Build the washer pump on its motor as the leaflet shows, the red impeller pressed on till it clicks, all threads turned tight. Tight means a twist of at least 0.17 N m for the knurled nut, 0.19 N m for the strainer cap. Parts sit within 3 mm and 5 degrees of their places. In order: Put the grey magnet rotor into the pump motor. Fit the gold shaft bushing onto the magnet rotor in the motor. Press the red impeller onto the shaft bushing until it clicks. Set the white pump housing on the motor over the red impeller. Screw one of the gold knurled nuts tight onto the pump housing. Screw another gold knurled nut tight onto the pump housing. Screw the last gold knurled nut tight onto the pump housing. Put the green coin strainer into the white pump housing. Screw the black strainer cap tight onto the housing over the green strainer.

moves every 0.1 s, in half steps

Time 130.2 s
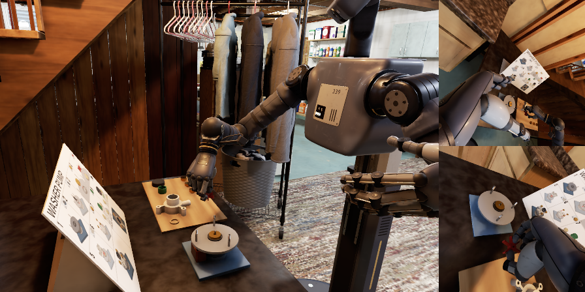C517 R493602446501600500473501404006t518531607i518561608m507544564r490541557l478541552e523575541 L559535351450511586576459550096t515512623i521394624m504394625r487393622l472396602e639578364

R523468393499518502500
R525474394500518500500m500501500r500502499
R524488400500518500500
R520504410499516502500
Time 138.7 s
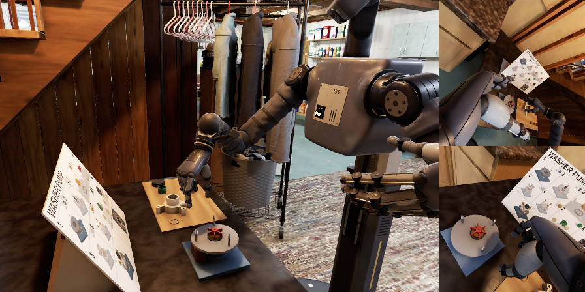C517 R487595434516598486437500423040t515510624i515587625m507543574r490540566l479539559e524579525 L559535351450511586576459550096t515512623i521394624m504394625r487393622l472396602e639578364

R443514594478524473500t501500500i500499500m499500500r500500501l500501500
R441514593477526475500t500504500i500493500m500500499r500500499
R443514594477528480500t500499500i500497500m500500501r500500501l500500501
R443514594481528484500t500504500i500496500m500501500r500500499
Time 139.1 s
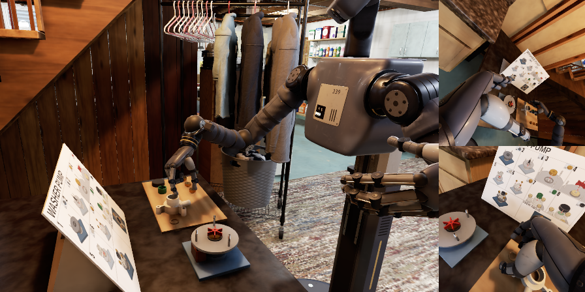C517 R475597454528590465422500437034t515513624i515581625m506543574r490540566l478539559e529581541 L559535351450511586576459550096t515512623i521394624m504394625r487393622l472396602e639578364

R445516593485528486500t500499500i500501500m500500501r500500501
R449514586487526490500i500501500
R455516576490526494500
R462516561491524495500
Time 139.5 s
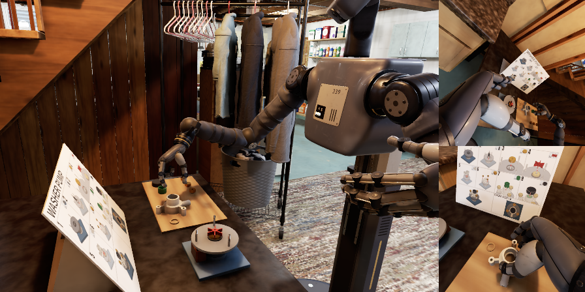C517 R464600471525584451411500454035t515512624i515582625m506543575r490540566l478539560e535582552 L559535351450511586576459550096t515512623i521394624m504394625r487393622l472396602e639578364

R470518547495520497500t500499500
R485520526497518498500
R496522507497516498500
R500514500
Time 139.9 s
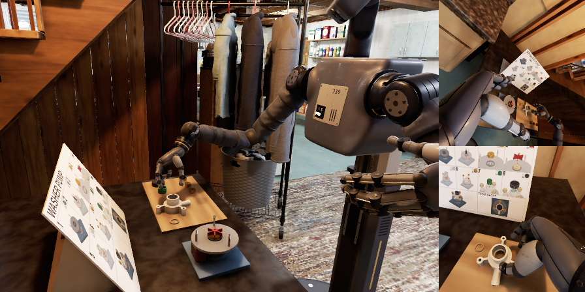C517 R461605476520581446406500465036t515512624i515582625m506543575r490540566l478539560e539583554 L559535351450511586576459550096t515512623i521394624m504394625r487393622l472396602e639578364

hold
hold
hold
R503512490
R506524482
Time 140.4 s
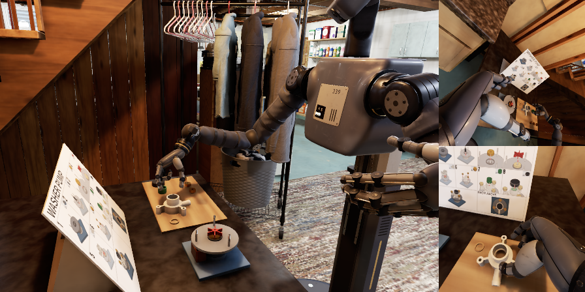C517 R461606475520582446406500465036t515512624i515582625m506543575r490540566l478539560e540584553 L559535351450511586576459550096t515512623i521394624m504394625r487393622l472396602e639578364

R507532476
R507532476
R508528482
R507520488
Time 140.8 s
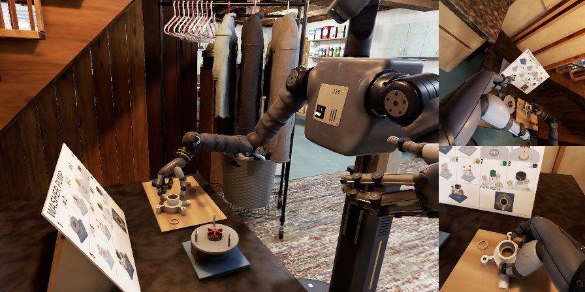C517 R463613470520582446406500465036t515512624i515582625m506543575r490540566l478539560e541586550 L559535351450511586576459550096t515512623i521394624m504394625r487393622l472396602e639578364

R504512493
hold
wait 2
Rt500505500i500495500
hold
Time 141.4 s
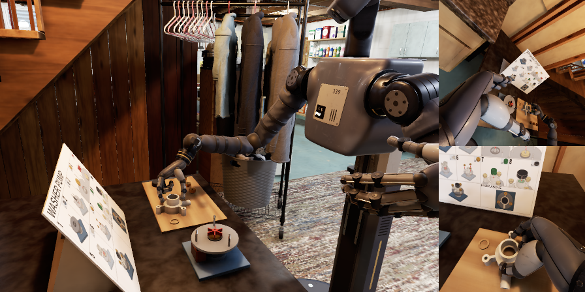C517 R463614470520582446406500465034t515513624i515581625m506543575r490540566l478539560e542587549 L559535351450511586576459550096t515512623i521394624m504394625r487393622l472396602e639578364

Rt500505500i500495500
Rt500504500i500495500
Rt500504500i500495500
Ri500495500
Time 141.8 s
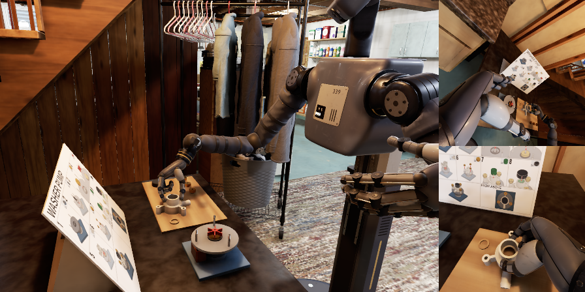C517 R463614470520582446406500465025t515518624i515574626m506543575r490540566l478539560e542587549 L559535351450511586576459550096t515512623i521394624m504394625r487393622l472396602e639578364

Rt499500500i500498500
Rt500505499i500494499m500500499r500500499l501500499
Rt501512498i501488497m500500497r500500497l501500497
Rt501518497i502483496
R500490500m500500497r500500497l501500497
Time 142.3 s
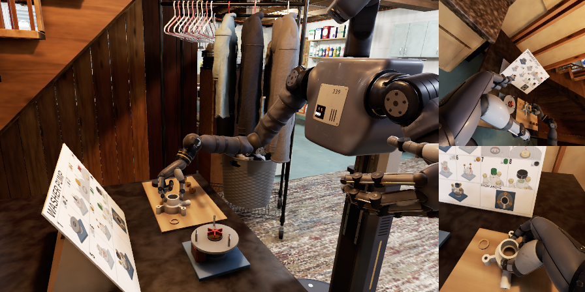C517 R463614470520582446406500465022t515520624i515572625m506543572r490540564l479539557e542587549 L559535351450511586576459550096t515512623i521394624m504394625r487393622l472396602e639578364

R500472500t501518496i502483496m500500497r500500497l501500498
R504450493m500500497r500500497l500500498
R514436480500502500500m500500497r500500497l500500498
R525430461
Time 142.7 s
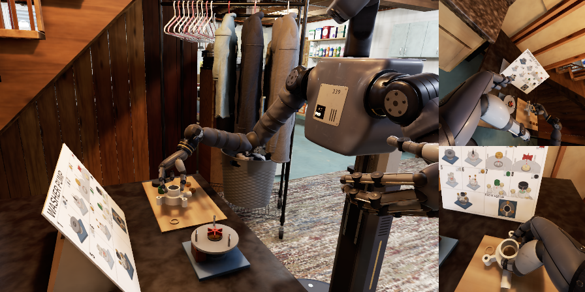C517 R465603467520582446406500466022t515520624i515572625m506543568r490540560l479540554e540586549 L559535351450511586576459550096t515512623i521394624m504394625r487393622l472396602e639578364

R539434442500504500500m500500497r500501497l500501498
R549446429
R553456422500504500500m500500497r500501498l500501498
R554460420500504500500
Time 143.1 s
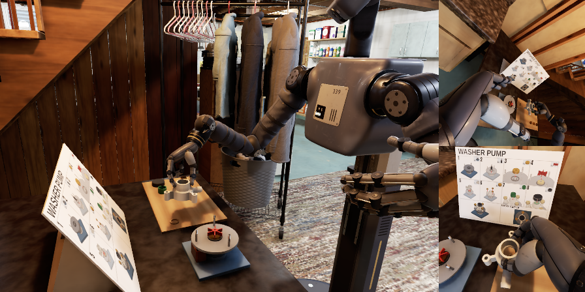C517 R476591451518582445405500469022t515520624i515572625m506543565r490541558l479541552e538587541 L559535351450511586576459550096t515512623i521394624m504394625r487393622l472396602e639578364

R555464419500504500500m500501498r500501499
R555466419500504500500l500501499
R555466419500504500500
R555466419500504500500m500501499r499501499e478490447
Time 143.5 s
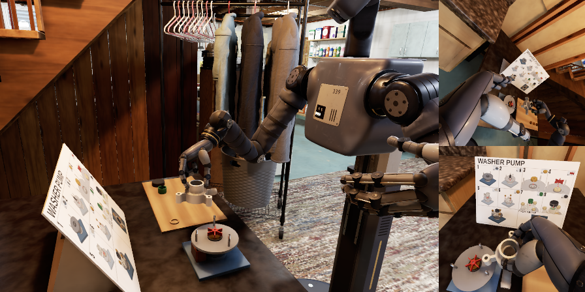C517 R486585435516582445404500472023t515520624i515572625m506544563r490542557l478542551e538590527 L559535351450511586576459550096t515512623i521394624m504394625r487393622l472396602e639578364

R555470419500504500500e456474465
R552484424500506500500e455470469
R548502431e466476471
R538522448498504499500e484488479
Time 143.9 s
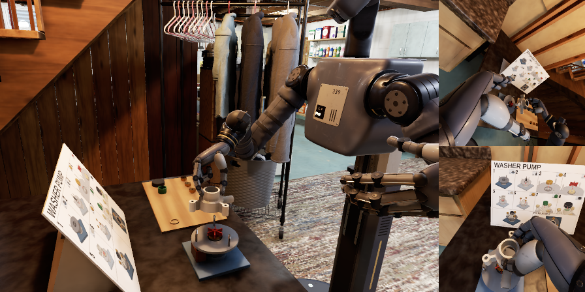C517 R497581418514582444403500475023t515520624i515572625m506545563r490542556l478542551e529584519 L559535351450511586576459550096t515512623i521394624m504394625r487393622l472396602e639578364

R523538469498504499500e508504491
R510542487
R504534498500502500500
R501522503
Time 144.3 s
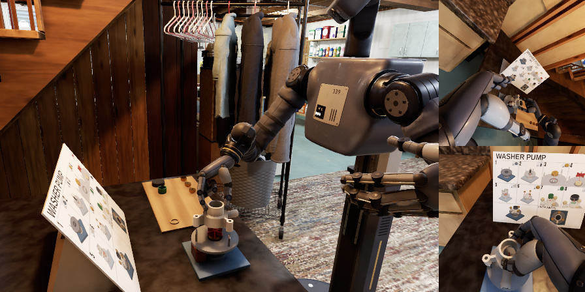C517 R500590414512582444402500478023t515520624i515572625m506545563r490542556l478542551e532586518 L559535351450511586576459550096t515512623i521394624m504394625r487393622l472396602e639578364

hold
R500502500
hold
hold
R500500500500502500500
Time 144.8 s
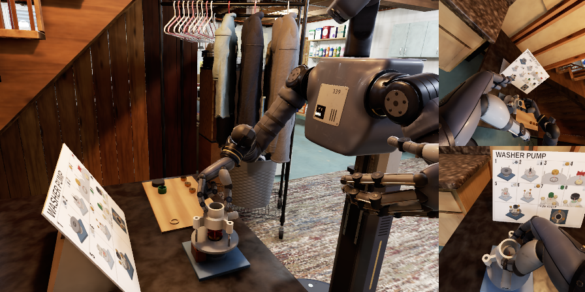C517 R500591413512582444402500478023t515520624i515572625m506545563r490542556l478542551e532586519 L559535351450511586576459550096t515512623i521394624m504394625r487393622l472396602e639578364

R500504500
R501508498
R500510500
R500510500
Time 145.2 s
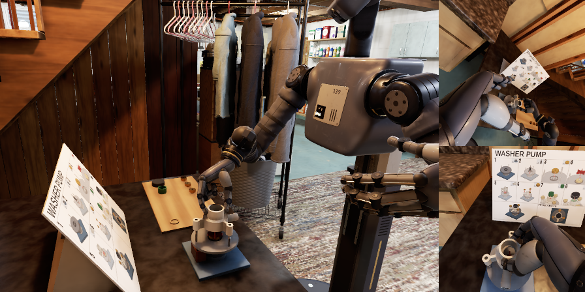C517 R500592413512582444402500479023t515520624i515572625m506545563r490542556l478542551e533587519 L559535351450511586576459550096t515512623i521394624m504394625r487393622l472396602e639578364

R499510502
R502510501
R502510501
R500510500
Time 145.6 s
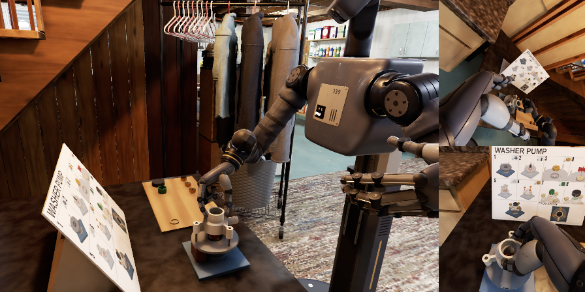C517 R501594413512582444402500479023t515520624i515572625m506545563r490542556l478542551e534587519 L559535351450511586576459550096t515512623i521394624m504394625r487393622l472396602e639578364

R500508500
R500508500
R500510500
R499510502
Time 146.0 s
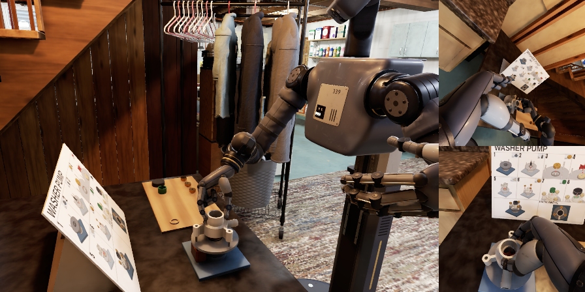C517 R501597413512582444402500479023t515520624i515572625m506545563r490542556l478542551e535588520 L559535351450511586576459550096t515512623i521394624m504394625r487393622l472396602e639578364

R499510502
R500510500
R500510500
R500508500
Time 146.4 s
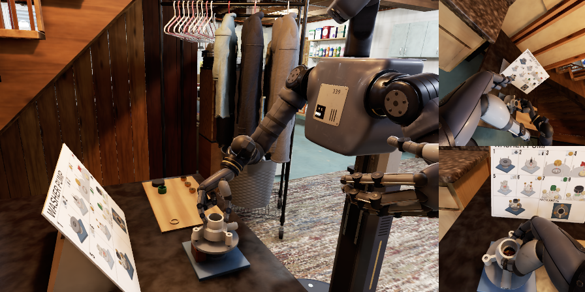C517 R500599413512582444402500479023t515520624i515572625m506545563r490542556l478542551e536588520 L559535351450511586576459550096t515512623i521394624m504394625r487393622l472396602e639578364

R502508501
R502510501
R500510500
R500506500
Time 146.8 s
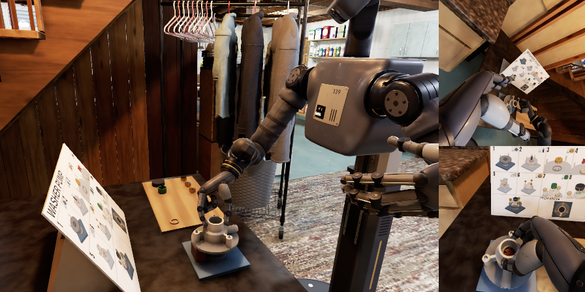C517 R501601413512582444402500479023t515520624i515572625m506545563r490542556l478542551e537589521 L559535351450511586576459550096t515512623i521394624m504394625r487393622l472396602e639578364

R500504500
hold
hold
R500500500
hold
hold
hold
R500500500
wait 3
Rt501512498i501488498
R500502500t500504500i500496500
R500504500t500499500i500501500
Rt500498500i500502500
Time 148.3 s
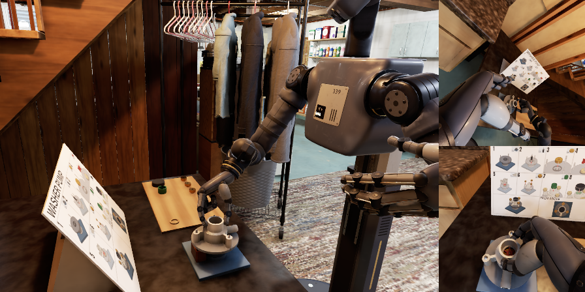C517 R501601413512582443402500479024t515520624i515573626m506545563r490542556l478542551e537589521 L560535351450511586576459550096t515512623i521394624m504394625r487393622l472396602e639578364

Rt500497500i500503500
Rt500496500i500504500m500500501
Rt500496500i500504500m500499505r500498503l500500503
Rt500498500m500499506r500498506l501498505
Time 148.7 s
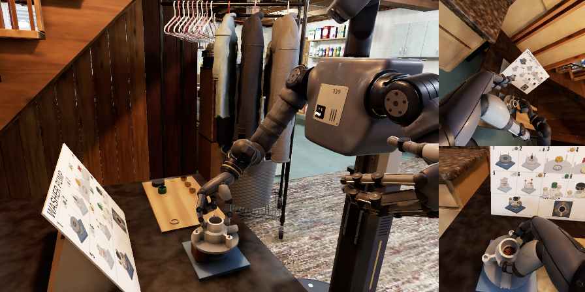C517 R501602413512582444402500479030t515516624i515577625m506545563r490542556l478542551e537589521 L559535351450511586576459550096t515512623i521394624m504394625r487393622l472396602e639578364

Rm500500506r500499505l500499503
Rm500500506r500500503l501498505
Rm500499505r500500502
Rr500500502
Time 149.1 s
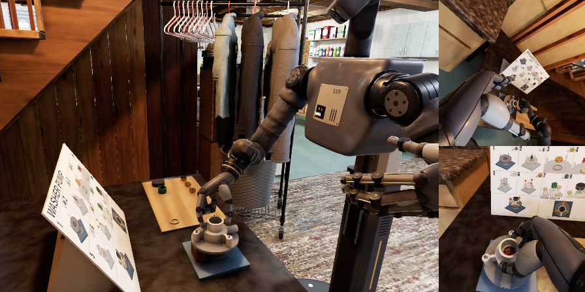C517 R501602413512582444402500479032t515514624i515579625m506544572r490540563l479539558e537589521 L559535351450511586576459550096t515512623i521394624m504394625r487393622l472396602e639578364

R500498500m500500502r500500502l500500502
R500492500r500500502
R500484500r500500502
R500474500
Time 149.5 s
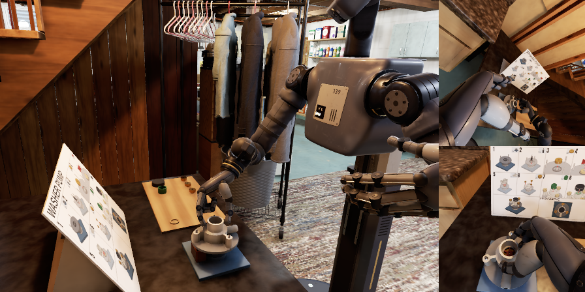C517 R501600413512582444402500479032t515514624i515579625m506544574r490540565l478539560e536589520 L559535351450511586576459550096t515512623i521394624m504394625r487393622l472396602e639578364

R500468500
R500468500
R499474502
hold
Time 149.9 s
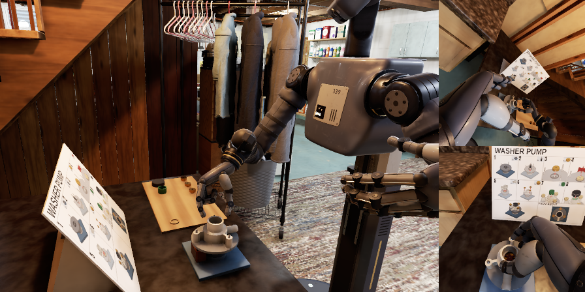C517 R500593413512582444402500479032t515514624i515579625m506544574r490540566l478539560e535587519 L559535351450511586576459550096t515512623i521394624m504394625r487393622l472396602e639578364

R500496500
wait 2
Ri500501500
Rt500496501i501505501m500500505
Rt500488501i504512501m499506525
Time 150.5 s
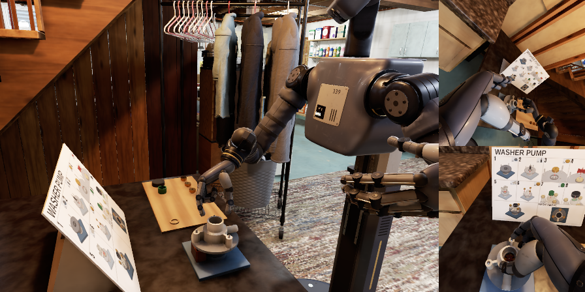C517 R500593413512582444402500479036t515512625i515582626m506543578r490540566l478539560e534587518 L559535351450511586576459550096t515512623i521394624m504394625r487393622l472396602e639578364

Rt500480500i507521500m498531545
Rt500479498i507520498m501557542
Rt500485497i502508499m502556524
Rt500493498i502505499m500534505
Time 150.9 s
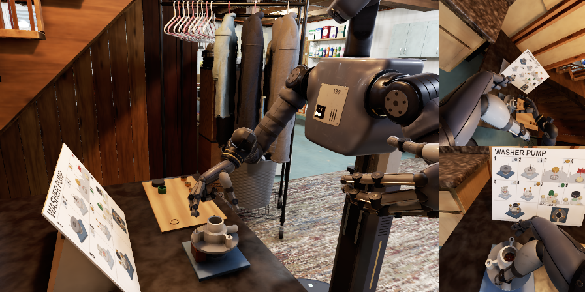C517 R500593413512582444402500479093t515490624i523603625m506594626r490540566l478539560e534587518 L559535351450511586576459550096t515512623i521394624m504394625r487393622l472396602e639578364

hold
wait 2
Rm500501500
R501494503t500511502i500495501m500494500
R498482508t500517502i500488501m500488500
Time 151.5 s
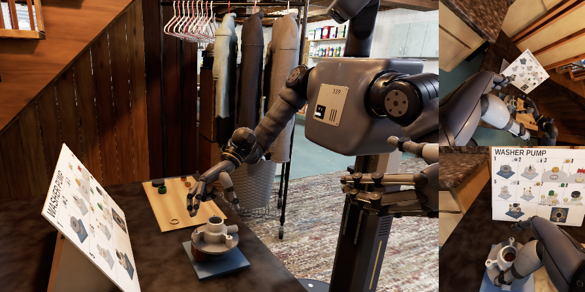C517 R501592413512582444402500479096t515490623i524602626m507605625r490540566l478539560e534587518 L559535351450511586576459550096t515512623i521394624m504394625r487393622l472396602e639578364

R494474522500498500500t500515501i500490500m500488500
R487482550502494501500t500511500m500488500
R480496574503488499500t500510500i500494499m500488500e482486578
R475510590503482499500t500513500i500490500m500488500e485480600
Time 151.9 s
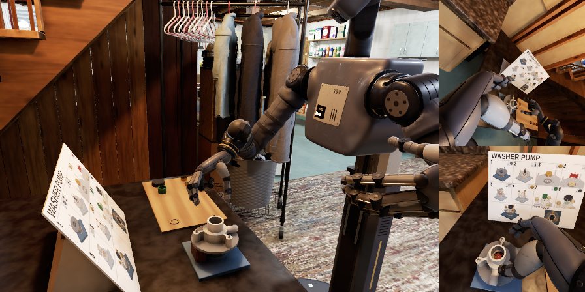C517 R498589423514582445403500474066t515508625i524590626m506588625r490540566l478539560e531585528 L560535350450511586576459550096t515512623i521394624m504394625r487393622l472396602e639578364

R473518598503478502500t500512500i500489500m500488500e493474612
R473524598503476502500i500489500m500489500
R471524597506474501500t500502500i500491500m500495500
R472526595508472502500t500502500i500495500m500497500
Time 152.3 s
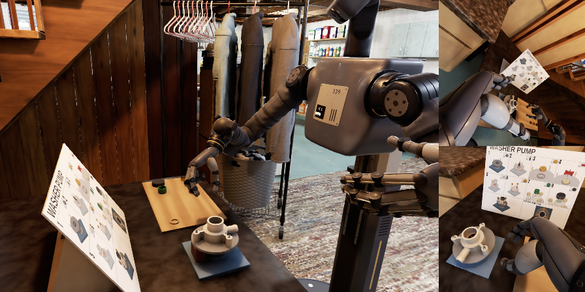C517 R492594445523585451409500457041t515520625i524576626m506575625r490540566l478539560e531578552 L559535351450511586576459550096t515512623i521394624m504394625r487393622l472396602e639578364

R472526595509470505500t500502499m500498499
R474526596512470507500t500500499i500499500m500499500
R474524596516470509500t500500499
R475524594516468512500t500499500
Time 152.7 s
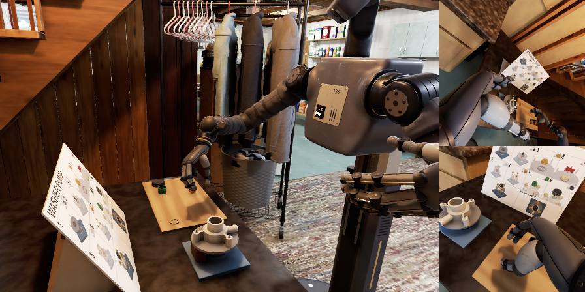C517 R487600467527590465421500438038t515520624i523574626m506574625r490540566l478539560e531567569 L559535351450511586576459550096t515512623i521394624m504394625r487393622l472396602e639578365

R475526594517468515500
R475526594517468519500t500500501
R479526592518470520500
R481526584517472522500
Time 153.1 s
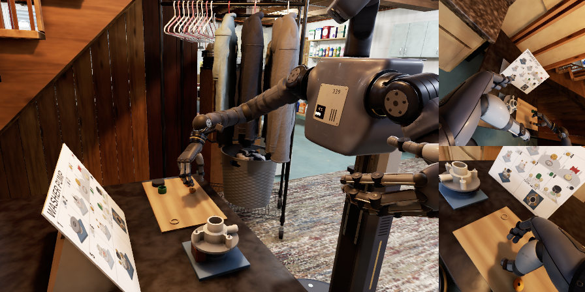C517 R481606488521596483438500422038t515520625i523573626m506574625r490540566l478539560e533557579 L559535351450511586576459550096t515512623i521394624m504394625r487393622l472396602e639578365

R484528572515474522500
R487528557513476521500
R491526543514478520500
R496526526510480518500
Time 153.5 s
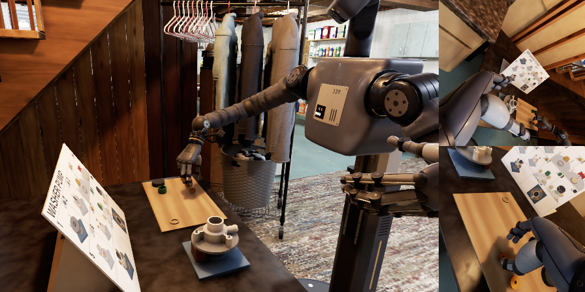C517 R478611501509599495452500412038t515520625i523573626m506574625r490540566l478539560e536553584 L559535351450511586576459550096t515512623i521394624m504394625r487393622l472396602e639578365

R500522512508486514500
R501512503505494507500
R501504498501498503500
R501500498
